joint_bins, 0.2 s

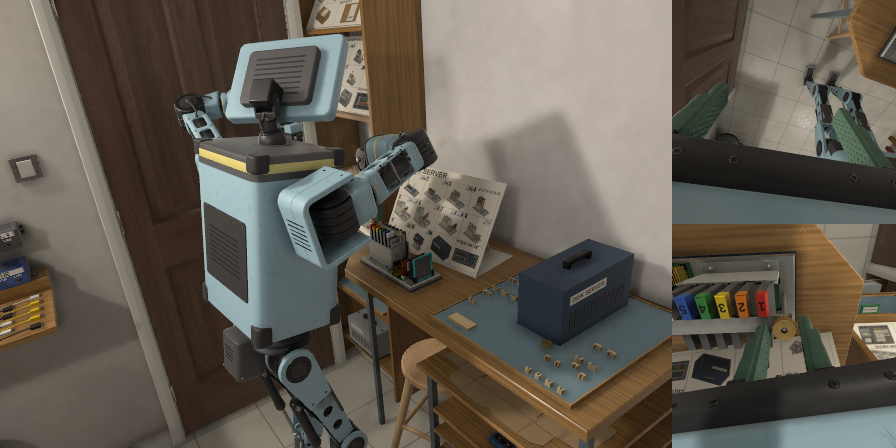R joints 111 -7 -109 76 -74 74 74, 416 106 157, -1 0 -100, -9 100 0, 31. L joints 13 118 11 119 121 -88 31, 312 410 348, 0 0 -100, 0 -100 0, 110. Torso joints 508. Base. Camera -553 -1092 791, 52 76 -39, 80 -60 -12

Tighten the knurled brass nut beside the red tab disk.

125 129 132 128 123 132 47 71 129 128 128 128 128 128 128 255 128 128 128 128
